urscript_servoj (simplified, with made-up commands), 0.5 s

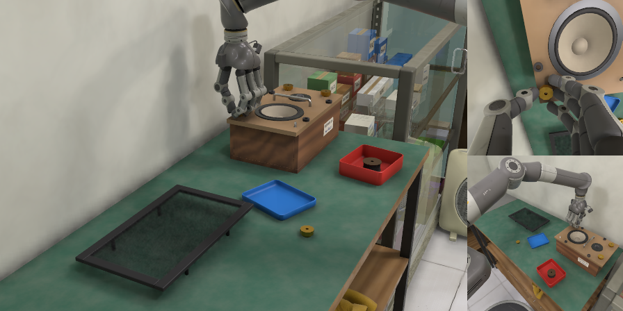R joints -1 70 -48 57 23 86 141, 733 -242 148, -3 2 -100, -89 45 4, 26, tips 0 -24 176, 30 14 176, 0 25 179, -30 15 176. Torso joints 843. Base. Camera 378 1218 683, 22 -88 -41, -97 -24 -1
servoj([-0.0183, 1.2299, -0.8443, 0.9862, 0.4021, 1.4969, 2.4666])
rq_move(212)
set_thumb([0.000, -0.024, 0.176])
set_index([0.030, 0.014, 0.176])
set_middle([0.000, 0.025, 0.179])
set_ring([-0.030, 0.015, 0.176])
set_torso([0.843])
set_base([0.000, 0.000, 0.0000])

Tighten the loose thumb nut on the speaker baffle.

servoj([0.0231, 1.1595, -0.6855, 1.0048, 0.2450, 1.4157, 1.7924])
rq_move(199)
set_thumb([0.000, -0.029, 0.176])
set_index([0.030, 0.026, 0.178])
set_middle([0.000, 0.028, 0.178])
set_ring([-0.030, 0.025, 0.177])
set_base([0.000, 0.000, -0.0003])
